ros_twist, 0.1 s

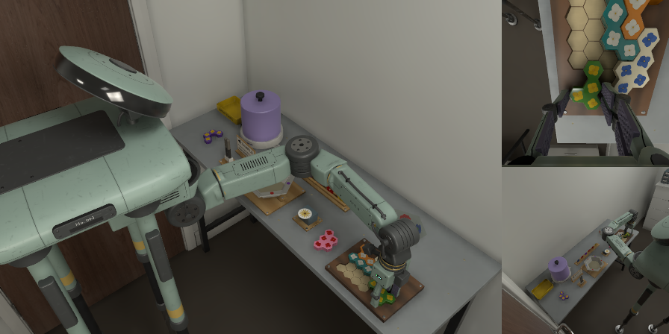R 593 -434 34, 0 0 -100, 99 12 0, 54. Base. Camera -10 -869 1131, 34 65 -67, 86 -50 -5

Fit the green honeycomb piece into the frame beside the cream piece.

twist: {linear: {x: 0.001, y: 0.000, z: -0.003}, angular: {x: 0.00, y: 0.00, z: 0.00}}
gripper: {position: 0.064}
cmd_vel: {linear: {x: 0.000, y: 0.000}, angular: {z: 0.00}}
